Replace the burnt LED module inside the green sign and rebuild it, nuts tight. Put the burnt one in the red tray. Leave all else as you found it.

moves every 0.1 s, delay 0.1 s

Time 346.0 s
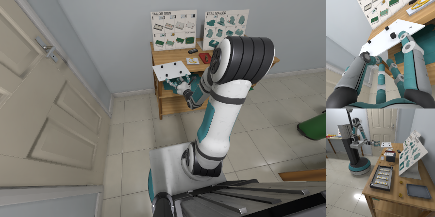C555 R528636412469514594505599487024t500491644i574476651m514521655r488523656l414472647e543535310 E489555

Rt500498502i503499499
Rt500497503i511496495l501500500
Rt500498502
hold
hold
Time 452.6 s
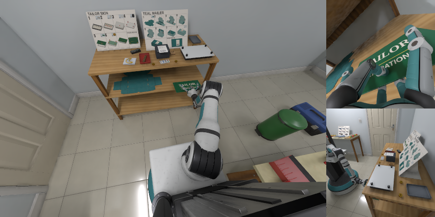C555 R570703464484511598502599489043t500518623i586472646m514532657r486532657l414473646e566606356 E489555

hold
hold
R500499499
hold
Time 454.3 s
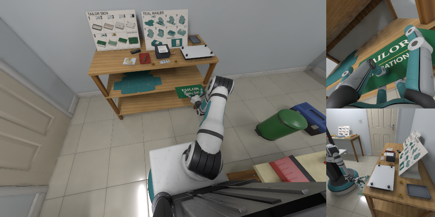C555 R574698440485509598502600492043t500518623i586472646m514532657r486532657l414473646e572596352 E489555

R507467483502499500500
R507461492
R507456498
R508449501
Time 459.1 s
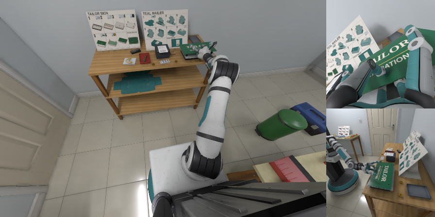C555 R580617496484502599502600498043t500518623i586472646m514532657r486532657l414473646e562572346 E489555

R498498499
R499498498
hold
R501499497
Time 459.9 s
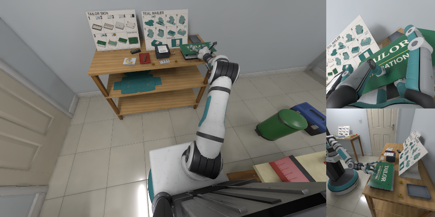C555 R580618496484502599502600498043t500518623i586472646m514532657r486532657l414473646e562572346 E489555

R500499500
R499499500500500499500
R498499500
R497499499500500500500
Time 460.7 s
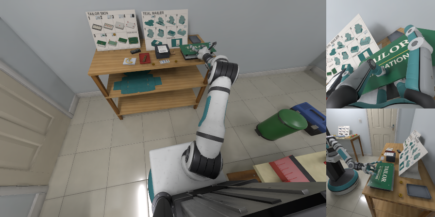C555 R579618496484503599503600497043t500518623i586472646m514532657r486532657l414473646e562572346 E489555

R501499498499500500500
R501499499
hold
R500499500500500500500
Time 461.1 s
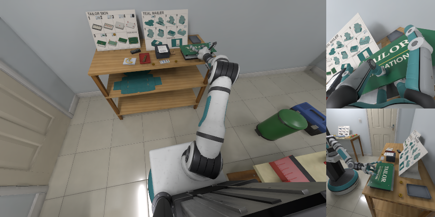C555 R580619496484505599503600496043t500518623i586472646m514532657r486532657l414473646e562572346 E489555

R499499500
R499499499499500500500
R499499499
hold
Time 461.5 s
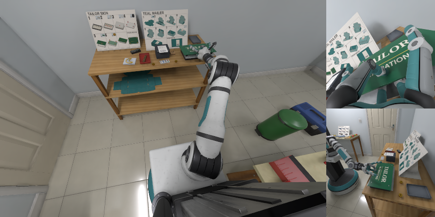C555 R580619496484506599503600495043t500518623i586472646m514532657r486532657l414473646e562572346 E489555

hold
hold
hold
R500498499500500500500
hold
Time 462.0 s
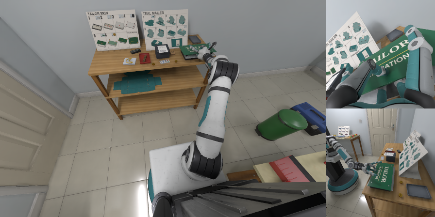C555 R580619496484506599503600494043t500518623i586472646m514532657r486532657l414473646e562572346 E489555

hold
hold
Rt500485515m500499500r500501500
Rt500476518m500499500r500501500
Rt500472521r501500500
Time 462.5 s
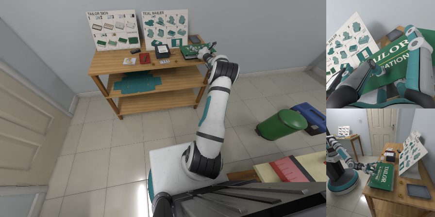C555 R580619497484506599503600494040t500513629i586472646m514533657r486532657l414473646e562572346 E489555

Rt500474513m499500500r499500500
Rt500485506m499499500r499500500
Rt500495500
Rt500502498
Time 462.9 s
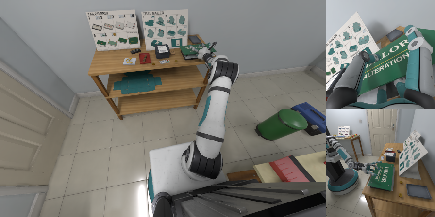C555 R580619497484506599503600494042t500484646i586472646m514533657r486532657l414473646e562572346 E489555

hold
Rr499501500
Rt500501500
hold
hold
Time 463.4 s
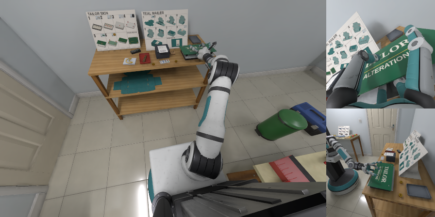C555 R580619497484506599503600494039t500486644i586472646m513532657r487531657l414473646e562572346 E489555

R501500496499499501500
R503501493499498502500
R504500490
R503499486
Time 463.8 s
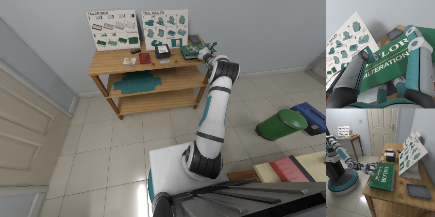C555 R581620495483507598502600493039t500486644i586472646m513532657r488531657l414473646e563571345 E489555

R502498483
R502498483
R503498484
R503499485
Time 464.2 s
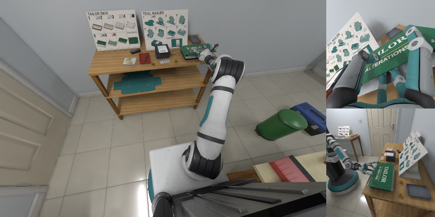C555 R582620488483507598501600493038t500486644i586472646m513532657r488531657l414473646e563566342 E489555

R502499487499500500500
R501499488497500500500
R501498487497500500500
R502497484497500500500
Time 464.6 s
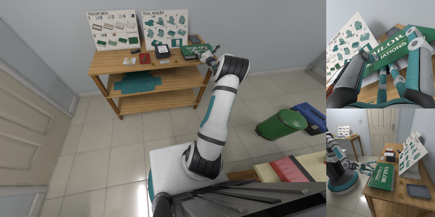C555 R582620484483509598502600492038t500486644i586472646m513532657r488531657l414473646e563562339 E489555

R504496479497500499500
R505496476497500499500t500499501
R504496478t500498501
R502495483t500498502
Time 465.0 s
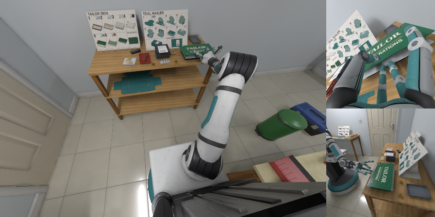C555 R584619475483513598502599487038t500486645i586472646m513532657r488530657l414473646e563556334 E489555

R501497490
Rt500499501
R500499499
hold
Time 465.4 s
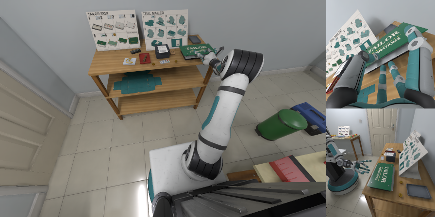C555 R585618471483513598502599487039t500484647i586472646m513532657r488530657l414473646e563553331 E489555

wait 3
Rt500496501m502503500r496505501
Rt500479506m512513500r486515501
Rt500454506m527528497r472530497
Rt500441500m536537491r465536491
Rt500450494m531533489r470532489
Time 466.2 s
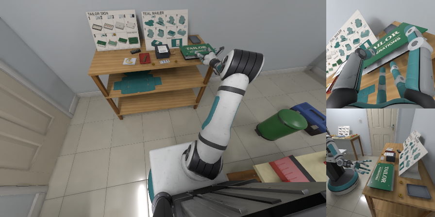C555 R585618471483513598502599487071t500461653i586472646m522540658r477541658l414473646e563553331 E489555

Rt500469493
hold
hold
Rt500500499
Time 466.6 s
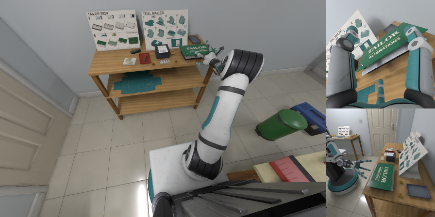C555 R585618471483513598502599487158t500410647i586472646m551571648r448571648l414473646e563553331 E489555

R497499497500499497500t500509500i496501500m499498499r502498499l504501500
R492500493499498493500t500513500i493502500m496495499r504494499l508502500
R482501486498495485500t500512500i490503500m495493500r505492500l510503500
R470502477497491476500t500508500i490503500m494492500r506492500l510503500
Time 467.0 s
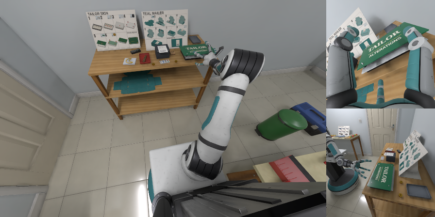C555 R582619469482516597510598486149t500420647i580474647m549568647r451568647l421474647e561551329 E489555

R461504470496488468500t500505500i490503500m494492500r506492500l510503500
R456505467496485464500t500504500i490503500m494491500r506491500l510503500
R454505465497482463500t500504500i490503500m494491500r506491500l510503500
R453506465498480463500t500505500i489503500m493491500r507491500l510503500
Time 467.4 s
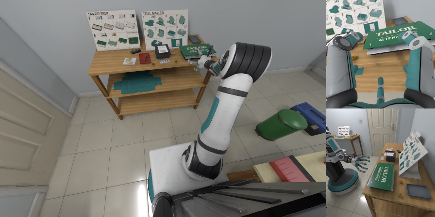C555 R568621458476529593551585487130t500427647i569478647m543559647r457559647l431478647e556543322 E489555

R453506465499478464500t500506500i489504500m493491500r507491500l511504500
R453506465500476465500t500507500i489504500m493491500r507491500l511504500
R453506465500475465500t500508500i489504500m493490500r507491500l511504500
R453506465501474466500t500508500i489504500m493490500r507491500l511503500
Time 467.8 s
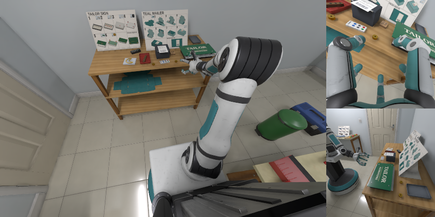C555 R544625441468548582591539513105t500435647i554482647m534547647r466547647l446483647e546534308 E489555

R453506465502472467500t500509500i489503500m493490500r507491500l511503500
R454507465503470468500t500509500i489503500m493491500r507490500l511504500
R454507465503469470500t500509500i489504500m493491500r507490500l511504500
R453506465503469471500t500510500i489504500m493491500r507490500l511504500
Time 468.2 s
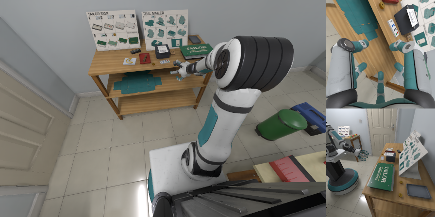C555 R526628428464561571588497548082t500445647i543486647m527537647r473537647l457486647e542531300 E489555

R453506465504468471500t500511500i490503500m494491500r506491500l510503500
R453506465504467472500t500511500i495501500m497495500r503495500l505501500
R454506465504465473500t500511500i496501500m498496500r503496500l504501500
R454506465504464473500t500511500
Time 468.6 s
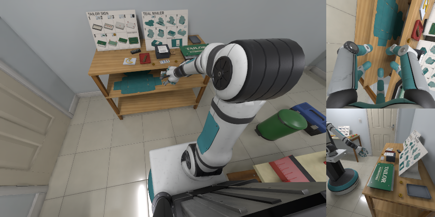C555 R506631413463573557547462580057t500458647i532490647m520527647r480527647l468490647e537529292 E489555

R454507465504464474500t500508497i486505495m491488495r509488495l514505495
R454506465504463476500t500501500i499501500m499499500r500499500l501500500
R454506465503461477500t500501500i501500500m500501500r499501500l499500500
R454506465502460477500i506498502m504505502r496505502l494498502
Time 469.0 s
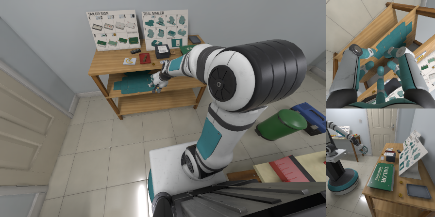C555 R485635397467584543482450585038t500468645i524492645m515520645r486520645l476492645e534528288 E489555

R454507466502460478500
R454506466501459480500
R453506465499459481500
R453507465498458482500
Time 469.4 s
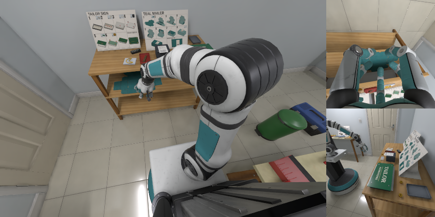C555 R462638380477594525418467547046t500469646i529491646m518525646r482524647l471490646e526530292 E489555

R454507466497457483500
R454506466496457485500
R455506467495458487500
R458506469494461489500
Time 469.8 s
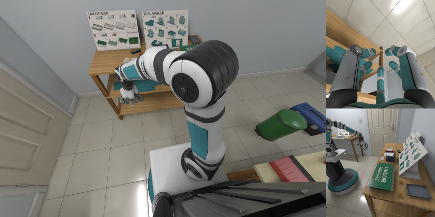C555 R445641367489599512401490495046t500469646i529491646m518525647r482525647l471490646e516533296 E489555

R467505475494468492500
R478503483495479495500
R489500490497489498500
R497499496499496500500
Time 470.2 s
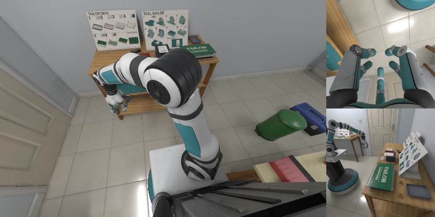C555 R430644356500600501413500450046t500469646i529491646m518525647r482525647l471490646e505538299 E489555

R500499499
hold
R501499499500500500500
R501497500
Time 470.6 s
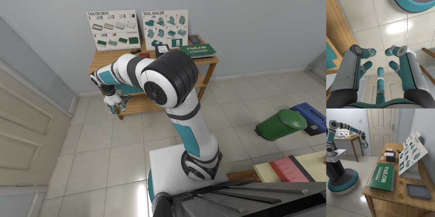C555 R429644355500600500415500447046t500469646i529491646m518525647r482525647l471490646e504539300 E489555

R501492500e499493500
R501484500e499485500
R501477499e500479500
R501473499e501478499
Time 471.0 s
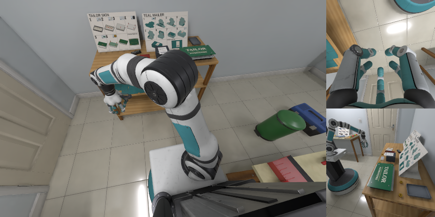C555 R429643355500600500416500446046t500469646i529491646m518525647r482525647l471490646e504538299 E489555

R501474499e501478499
R501476499e500479500
R501479499e499480500
R501479500e499480500
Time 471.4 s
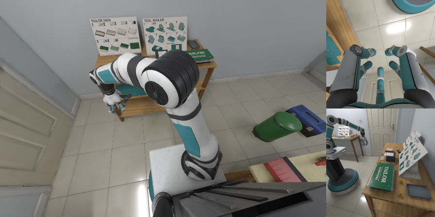C555 R429642355500600500416500447046t500469646i529491646m518525647r482525647l471490646e504539299 E489555

R501479500e499480500
R501478499e499480500
R501481499e499480501
R501487499e498482502
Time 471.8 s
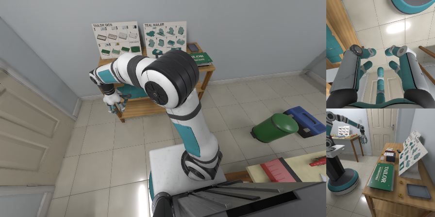C555 R429642355500600500416500447046t500469646i529491646m518525647r482525647l471490646e504539299 E489555

hold
hold
hold
R501497500
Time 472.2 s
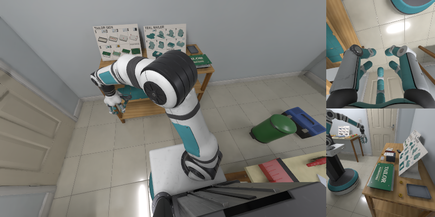C555 R429644355500600500416500447046t500469646i529491646m518525647r482525647l471490646e504539300 E489555

hold
hold
B504497500
B511492500
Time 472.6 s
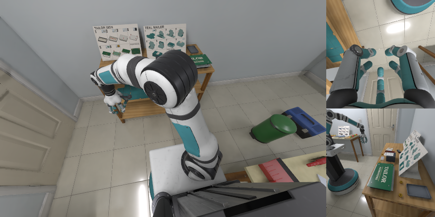C555 R429644355500600500416500446046t500469646i529491646m518525647r482525647l471490646e504539300 E489555

B518487500
B524483500
B530478500
R501499500 B537474500
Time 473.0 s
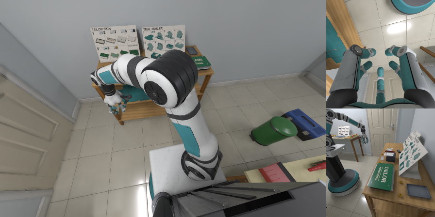C555 R429644355500600500416500447046t500469646i529491646m518525647r482525647l471490646e503539298 E489555

B542470500
B546467500
B550464500
B553462500
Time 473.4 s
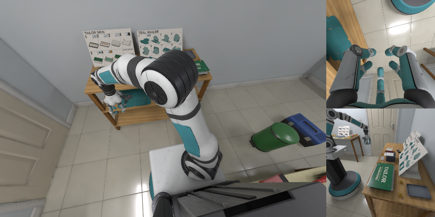C555 R429644355500600500416500447046t500469646i529491646m518525647r482525647l471490646e503539297 E489555

B555461500
B557460500
B558459500
B557459500
